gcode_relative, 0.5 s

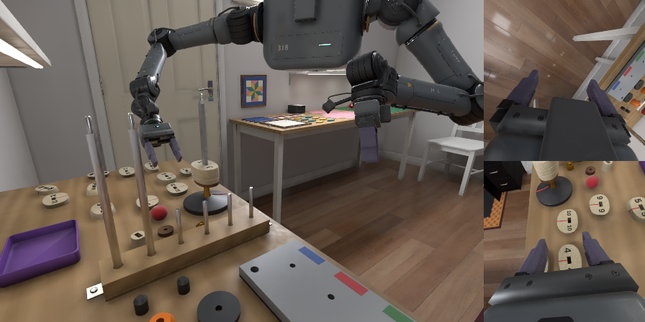R 414 -325 73, 34 66 -67, 89 -45 0, 65. L 329 223 122, 31 18 -93, 95 -10 30, 94. Base. Camera 962 201 297, -85 -42 -31, -44 90 -2

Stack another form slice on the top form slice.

T1 G91 G1 X-5.1 Y-14.5 Z-5.7 A0.0 B0.0 C0.2 S65.3
